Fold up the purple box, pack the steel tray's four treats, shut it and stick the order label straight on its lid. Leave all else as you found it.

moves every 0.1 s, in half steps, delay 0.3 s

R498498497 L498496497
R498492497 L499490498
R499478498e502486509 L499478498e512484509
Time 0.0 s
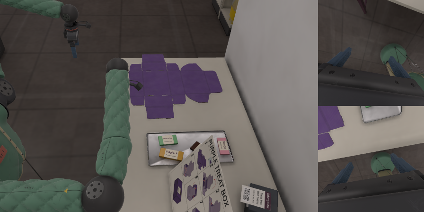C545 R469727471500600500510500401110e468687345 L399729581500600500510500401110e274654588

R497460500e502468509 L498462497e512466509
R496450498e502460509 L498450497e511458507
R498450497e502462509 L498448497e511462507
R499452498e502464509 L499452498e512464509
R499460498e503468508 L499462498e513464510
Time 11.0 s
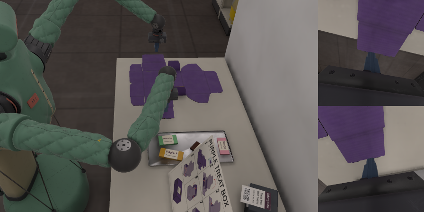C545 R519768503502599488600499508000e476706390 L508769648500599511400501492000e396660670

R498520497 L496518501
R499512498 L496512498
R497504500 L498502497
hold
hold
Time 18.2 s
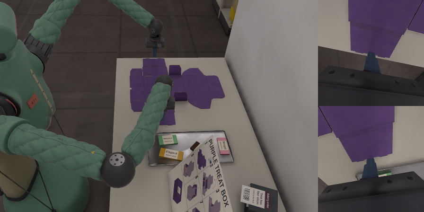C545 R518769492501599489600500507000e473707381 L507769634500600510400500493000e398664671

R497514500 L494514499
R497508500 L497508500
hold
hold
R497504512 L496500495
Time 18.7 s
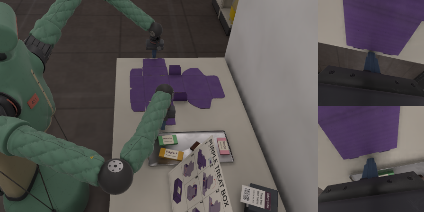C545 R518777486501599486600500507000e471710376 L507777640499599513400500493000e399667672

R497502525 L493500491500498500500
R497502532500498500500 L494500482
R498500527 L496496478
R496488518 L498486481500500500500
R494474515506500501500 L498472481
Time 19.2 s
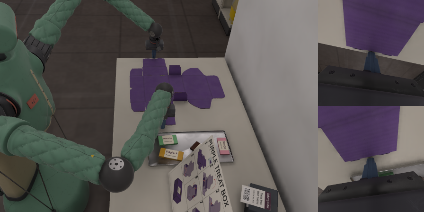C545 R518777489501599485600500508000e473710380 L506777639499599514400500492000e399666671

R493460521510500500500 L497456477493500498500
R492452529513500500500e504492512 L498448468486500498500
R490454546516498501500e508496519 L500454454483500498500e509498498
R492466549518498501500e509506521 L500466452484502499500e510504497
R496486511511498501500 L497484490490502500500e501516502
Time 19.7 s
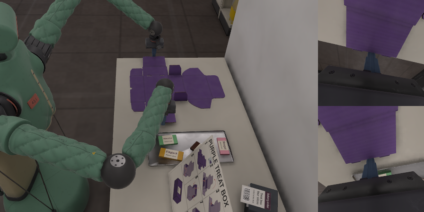C545 R518769491501599486600500507000e473707381 L506769637499599513400500492000e397664671

R491500472501500502500 L486498528498500501500
R453494478497500500500 L451492512
R407482517497500500500e502494506 L412480465503500500500
R386488548497500500500e514494537 L395488430504500499500
R390506567496500501500e523506558 L403504414504500499500
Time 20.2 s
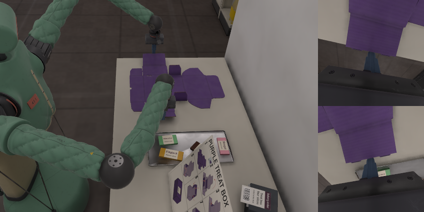C545 R515765492501600491600500508000e472705378 L503764636499600509400499492000e390667674

R417538569496500501500e526524573 L428534417506500501500
R442562563496500501500 L451560427505500504500
R468556537 L472558454
R485536514 L485536481
R493518501 L495516496
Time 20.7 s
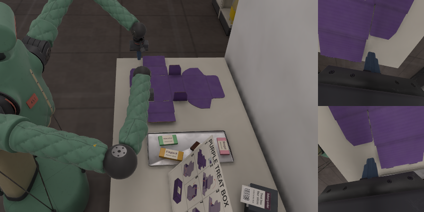C545 R490771508501599486600500508000e476707391 L481770616499599514400500492000e386667675

R495512496 L496510498
R498506497 L497506500
hold
hold
R498504507 L498500494
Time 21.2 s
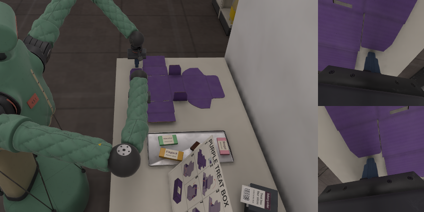C545 R488777511501599487600500508000e477711393 L480777614499599514400500492000e389668675

R497502515 L497500487
R497502522 L498500478
R497500522 L500498477
R498488517 L498486484
R497474515e505490516 L498472484
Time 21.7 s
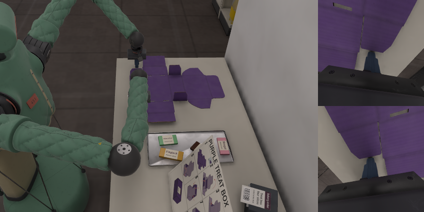C545 R488777513501599486600500508000e478711395 L480777612499599514400500492000e391667674

R495458519e504482515 L498456478496500498500e506492495
R492450526510500500500e504486515 L498448471492500499500e497496500
R493454536513500500500 L497454464488500497500e496498498
R493460541516500501500 L498460458486500498500e500502500
R493470546517500502500 L500470454484502499500e507510502
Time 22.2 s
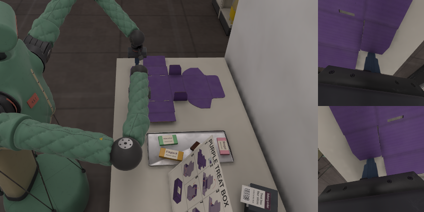C545 R488769515501599485600500508000e478706398 L480769610498599515400500492000e390664673

R496478546517500502500 L502478453483500498500e512506499
R493490553514500502500 L504490446486500498500e525494490
R493502559513500500500 L504500436489500499500e544484481
R492518565 L503516429493500501500
R493530563 L503528432
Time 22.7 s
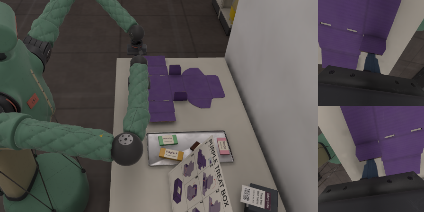C545 R487762527500600497600500508000e479706403 L481762598500600503400500492000e390663673

R495540552 L501540446
R494544538 L499544460
R496534521 L499534476499500498500
R496520511 L497518487
R495508504 L498508494
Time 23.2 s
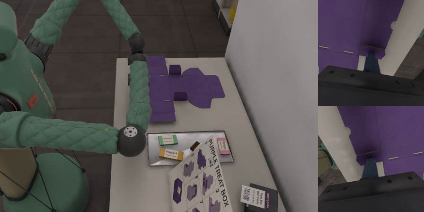C545 R486772542500600500600500508000e481713416 L482771583499600500400499492000e406656664

R496498498 L499498498
R498482491 L499480506
R501464482e500480490 L497462515
R502450463e498474471 L493450533
R500448447500500497500 L498450550
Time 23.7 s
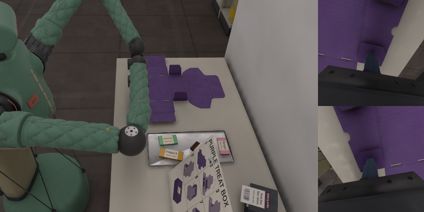C545 R485773543500600500600500508000e481714417 L482773582500600500400500492000e408657664

R492462438502500486500 L533460563
R479484440502500476500 L570480557500500500500
R461496459502500470500 L593496512496500501500
R444504480502500470500 L602504461492500499500
R437508493502500470500 L589508418486500498500
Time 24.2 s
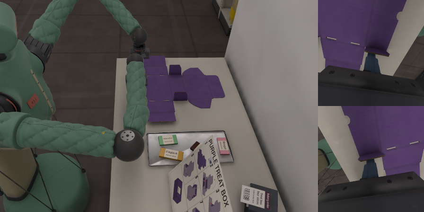C545 R484764530510599501599490507000e479706403 L490763595500600499400500492000e399660669

R434512500503500468500 L575510391482500496500
R460530513501500466500 L564514380479500496500
R492546526501500469500e509508554 L559516381479500496500
R507534522501500482500 L546532409483500498500e584522452
R503512508 L529544442486500498500e562532472
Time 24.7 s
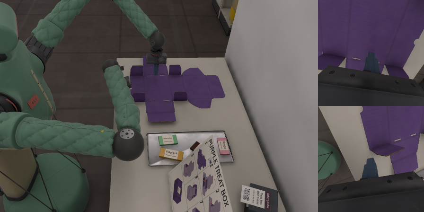C545 R470768529539592503592461507000e480702407 L513766575501599486400500492000e423655654

R499498498502500499500 L509530473490500497500e534526489
Le518520497
hold
hold
hold
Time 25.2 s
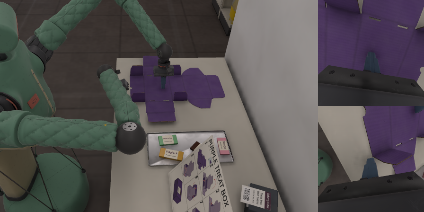C545 R471773532547588504588453507000e481702412 L520774561502597476400500492000e435659648

hold
R499496498 L499498498
L500498497
R498496497
L498498497
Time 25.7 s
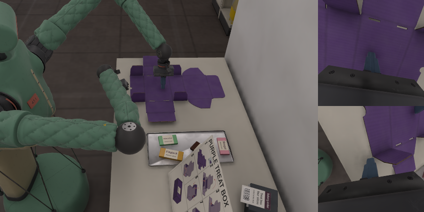C545 R471773532547588504588453507000e481702411 L520774561502597476400500492000e435659648

hold
hold
R512504503 L498504501
R522508506 L500510503
R519488505500500503500 L500512500
R511462501499500506500 L499512498
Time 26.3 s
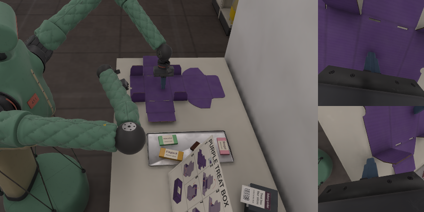C545 R471773532547588504588453507000e481703411 L520774561502597476400500492000e435660648

R517448499499500511500
R528444501499500518500
R540444502500500526500
R551448504498500530500 L496512498
R561458503497500532500
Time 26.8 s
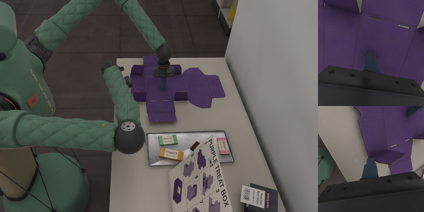C545 R477766533540591503591459507000e480700409 L521776561503597476400501492000e436660648

R565470505499500531500
R568484506498500530500
R565496505498500527500
R558508503499500518500
R547514502500500510500e503522518
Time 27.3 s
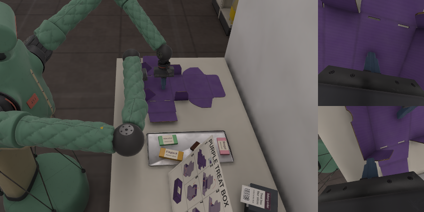C545 R491756534512599501599488508000e480701408 L521776561503597476400501492000e436660648

R526512500e502512509
hold
R500506497
hold
L490504497498500501536
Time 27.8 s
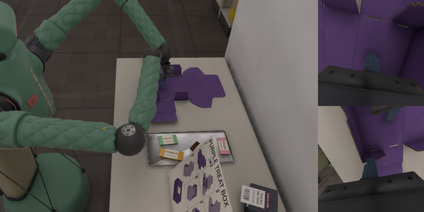C545 R503757535500600500600500508000e481704411 L521776561503597476400501492000e436660648

L474464495496500501500
L452414494490500500500
L442380494487498500500
L435386492487498500500
L418426485489500499500
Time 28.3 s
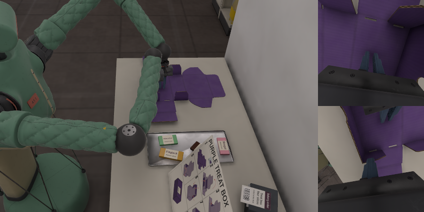C545 R504757535500600500600500508000e481704411 L516768561503596472400500492033e429659653

L406480477490500500500
L436536466488498501500
L474568460490500500464
L494554472493500501500
L499518488
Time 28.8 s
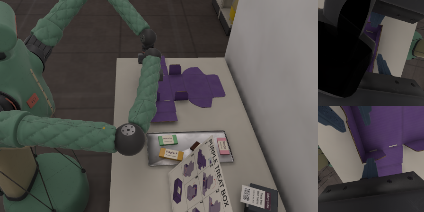C545 R503757535500600500600500508000e481704411 L497755556504592462400501491036e413662664

hold
hold
hold
hold
L499498498
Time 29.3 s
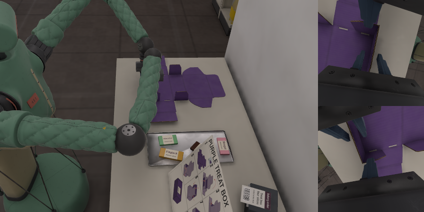C545 R503757535500600500600500508000e481704411 L496762553504591459400500490026e416664663

hold
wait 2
L496498498
R503502498500500500540
R531482501500504500540 L496504498
R568460506500512500540 L496510498
